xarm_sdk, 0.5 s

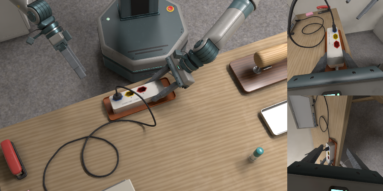R 649 -359 894, 69 40 -60, -64 -4 -77, 100. L 748 -111 832, 12 -74 -66, -99 -16 0, 58. Camera 1322 -264 2015, -43 9 -90, 20 98 0
right.set_servo_cartesian([649.3, -358.8, 894.1, -128.1, 13.2, -70.0])
right.set_gripper_position(666)
left.set_servo_cartesian([747.6, -111.4, 832.3, 179.9, -48.9, -80.5])
left.set_gripper_position(384)

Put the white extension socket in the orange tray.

right.set_servo_cartesian([602.5, -358.0, 850.9, -147.2, 24.9, -66.6])
left.set_servo_cartesian([747.3, -110.7, 831.4, 180.1, -49.5, -80.6])
left.set_gripper_position(316)
